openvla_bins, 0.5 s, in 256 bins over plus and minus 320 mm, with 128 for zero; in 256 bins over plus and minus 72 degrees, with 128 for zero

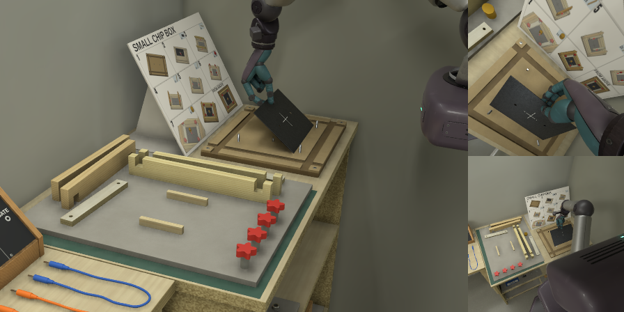R 92 -142 1604, 52 83 19, -81 42 42, 0, tips 15 47 123, 23 60 124, 6 58 125, -10 43 56, -22 42 51. Base. Camera 630, 4 -91 -41

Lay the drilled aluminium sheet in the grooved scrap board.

120 140 136 129 130 128 0 128 128 128 128 128 128 128 128 128 128 128 128 128 128 128 128 128 128
